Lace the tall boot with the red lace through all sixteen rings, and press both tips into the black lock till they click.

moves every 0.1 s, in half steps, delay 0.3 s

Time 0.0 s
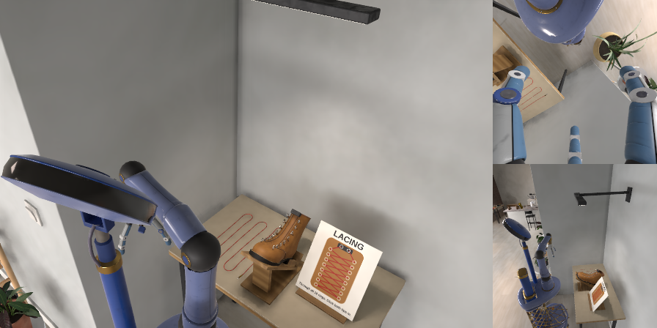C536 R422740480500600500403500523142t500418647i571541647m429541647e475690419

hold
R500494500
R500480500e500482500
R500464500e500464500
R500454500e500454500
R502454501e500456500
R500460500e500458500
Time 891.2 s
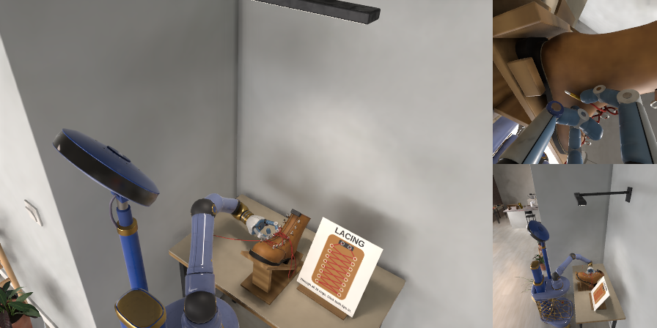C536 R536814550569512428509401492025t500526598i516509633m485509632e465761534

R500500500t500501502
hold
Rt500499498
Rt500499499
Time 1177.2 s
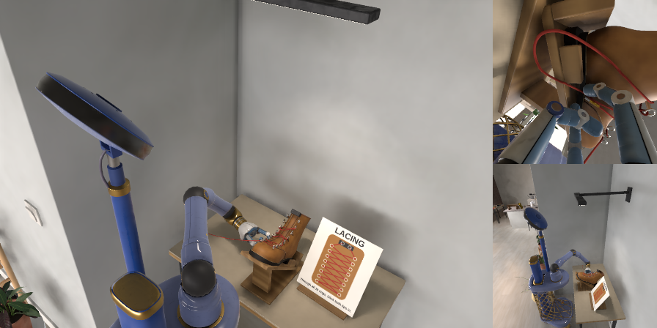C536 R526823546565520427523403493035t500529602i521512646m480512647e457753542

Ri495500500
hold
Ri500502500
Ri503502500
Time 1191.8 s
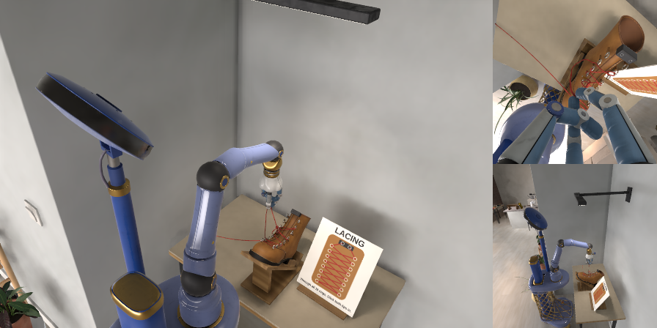C536 R527763549500600501578500438013t500526598i509505647m493502646e478684486

Rt500501502
hold
Rt500499499
Rt500499499
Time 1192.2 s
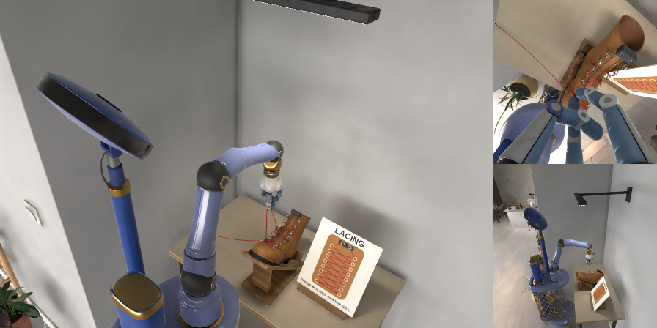C536 R527763549500600501578500438013t500527599i509505647m493502646e478684486

hold
Rt500500499
hold
Rt500501500
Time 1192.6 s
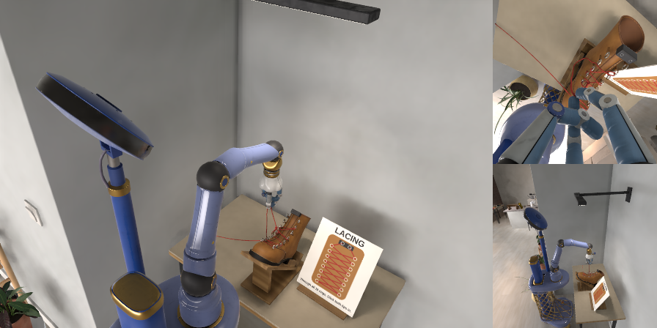C536 R527763549500600501578500438013t500527598i509505647m493502646e478684486

Rt500500501
Rt500500502
Rt500500502
hold
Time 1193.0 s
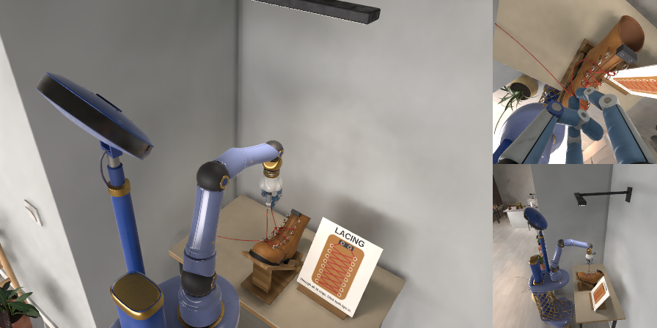C536 R527763549500600501578500438013t500527598i509505647m493502646e478684486

Rt500500498
Rt500499499
Rt500499499
Rt500500499
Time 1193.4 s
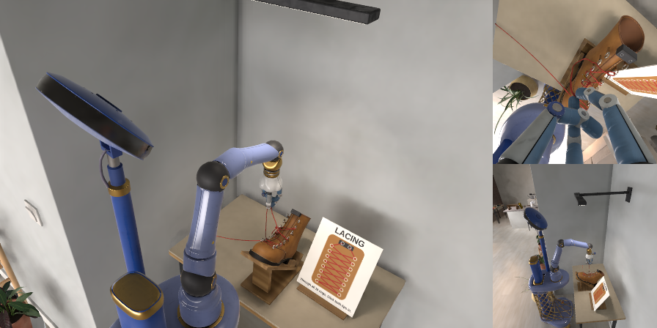C536 R527763549500600501578500438013t500527600i509505647m493502646e478684486

Rt500500499
hold
Rt500500501
hold
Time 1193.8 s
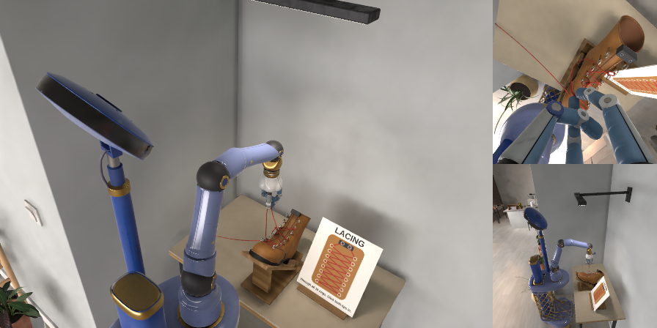C536 R527763549500600501578500438013t500527598i509505647m493502646e478684486

Rt500501502
hold
Rt500500498
Rt500499499
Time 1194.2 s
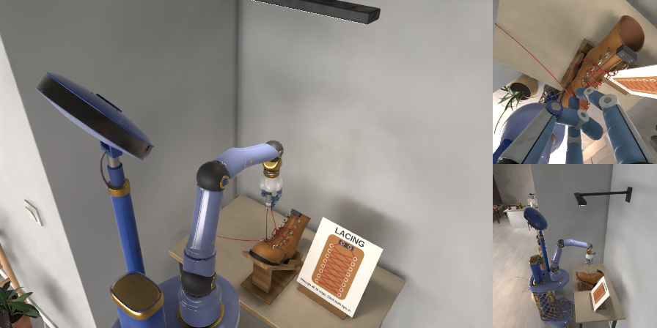C536 R527763549500600501578500438013t500527599i509505647m493502646e478684486

Rt500499499i495497497m503500499
Rt500499499
Ri494497497
Rt500501500i494497497
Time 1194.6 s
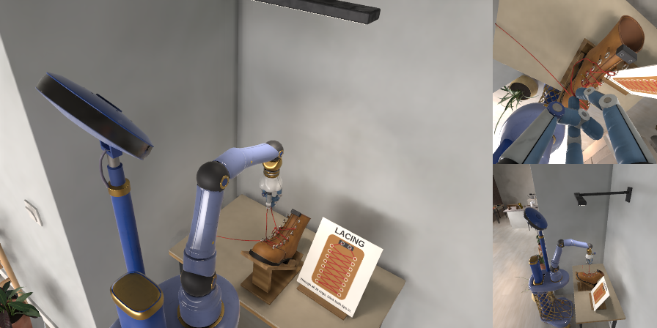C536 R527763549500600501578500438013t500527598i509505647m493502646e478684486

Rt500501501
Rt500501502
Rt500501502
hold
